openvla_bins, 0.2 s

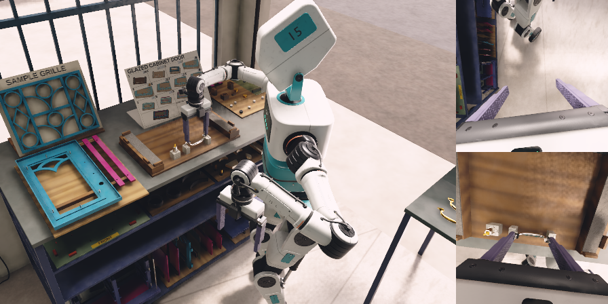R -144 -77 1784, -3 79 62, 77 -37 52, 93. L 33 262 1222, -5 79 62, 80 40 -45, 128. Base. Camera 1123, 4 -79 -61

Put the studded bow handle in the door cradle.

128 130 129 128 128 128 166 128 128 128 128 128 128 255 128 128 128
